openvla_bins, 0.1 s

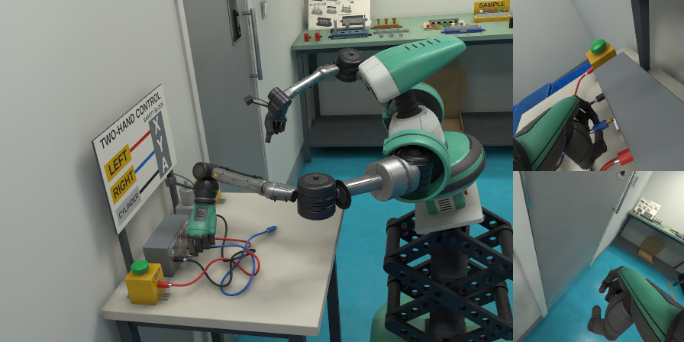R 40 -111 2043, -14 88 44, 6 -44 90, 14, tips 17 27 107, 17 68 108, 7 43 74, -10 40 66, -21 39 60. L -158 221 1573, 5 84 55, 17 -55 82, 1, tips 17 -36 105, 19 -58 108, 6 -45 63, -10 -43 55, -22 -42 51. Base. Camera 892, -12 -89 -43

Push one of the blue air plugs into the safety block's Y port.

128 128 128 128 128 128 37 128 128 128 128 128 128 128 128 128 128 128 128 128 128 128 127 128 128 126 128 128 0 128 128 128 128 128 128 128 128 128 128 128 128 128 128 128 128 128 128
